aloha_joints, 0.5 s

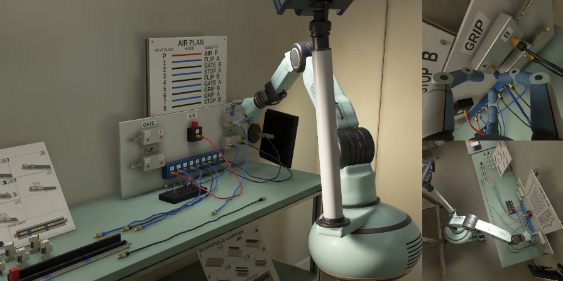R joints 34 34 82 80 31 79, 668 -319 231, 82 1 -58, -57 -8 -82, 27, tips 0 -25 135, 17 9 132, -17 10 132. Torso joints 275. Base. Camera -790 1548 659, 63 -74 -21, -76 -65 1
[0.600, 0.592, 1.436, 1.398, 0.542, 1.387, 0.19, 0.000, -0.025, 0.135, 0.017, 0.009, 0.132, -0.017, 0.010, 0.132, 0.275, 0.000, 0.000, 0.000]

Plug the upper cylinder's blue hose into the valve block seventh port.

[0.550, 0.365, 1.729, 1.218, 0.632, 1.204, 0.16, 0.000, -0.019, 0.132, 0.018, 0.009, 0.132, -0.018, 0.010, 0.132, 0.275, 0.000, 0.000, 0.000]
